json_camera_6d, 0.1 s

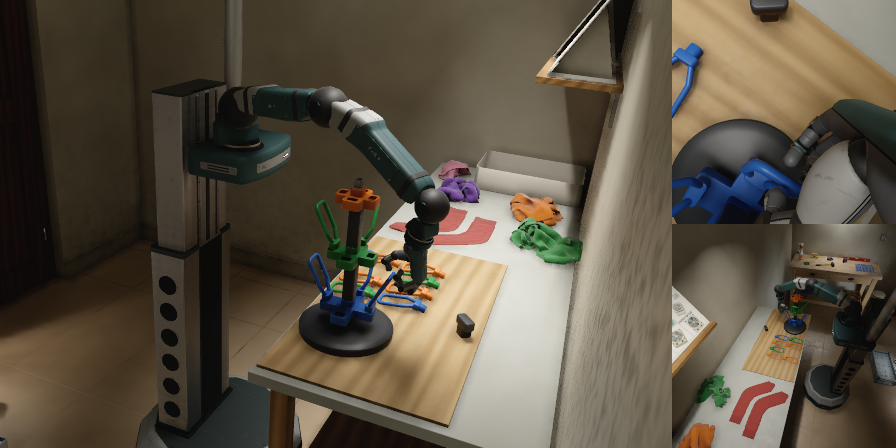R 127 128 1502, -69 35 63, 49 87 6, 15, tips 17 26 107, 17 68 108, 6 44 74. Base. Camera 1727, 7 -92 -39
{"arm": {"position": [0.127, 0.128, 1.502], "rotation": [0.523, -0.350, 0.777, 0.495, 0.867, 0.058], "gripper": 0.015, "thumb": [0.017, 0.026, 0.107], "index": [0.017, 0.068, 0.108], "middle": [0.006, 0.044, 0.074]}, "base": [0.000, 0.000, 0.000]}

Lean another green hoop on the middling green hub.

{"arm": {"position": [0.130, 0.127, 1.499], "rotation": [0.521, -0.343, 0.782, 0.514, 0.857, 0.033], "gripper": 0.015, "thumb": [0.017, 0.026, 0.107], "index": [0.018, 0.068, 0.108], "middle": [0.006, 0.044, 0.074]}, "base": [0.000, 0.000, 0.000]}
